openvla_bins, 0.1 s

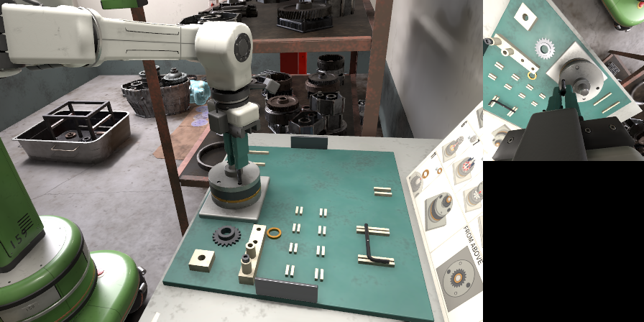R -7 -3 710, 9 85 52, -66 -35 67, 11. Base. Camera 507, -8 -85 -52

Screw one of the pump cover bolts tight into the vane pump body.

128 131 129 128 128 128 0 128 128 128
